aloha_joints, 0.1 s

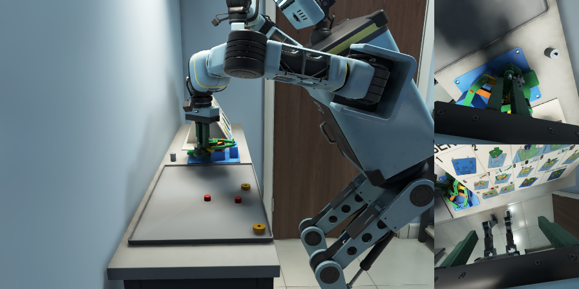R joints 159 40 -88 107 -53 105 -107, 398 -170 1145, 0 0 -100, 0 -100 0, 110. L joints 137 22 -110 96 104 -74 122, 518 79 883, 1 -1 -100, 79 -61 1, 14. Torso joints 355. Base. Camera 406 1185 1181, 6 -96 -27, -100 -5 -3
[2.387, 0.381, -1.924, 1.667, 1.810, -1.299, 2.123, 0.13, 2.770, 0.694, -1.537, 1.872, -0.931, 1.835, -1.867, 1.00, 0.355, 0.000, 0.000, 0.000]

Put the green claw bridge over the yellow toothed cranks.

[2.380, 0.381, -1.927, 1.668, 1.802, -1.293, 2.125, 0.00, 2.770, 0.694, -1.537, 1.872, -0.931, 1.835, -1.867, 1.00, 0.355, 0.000, 0.000, 0.000]
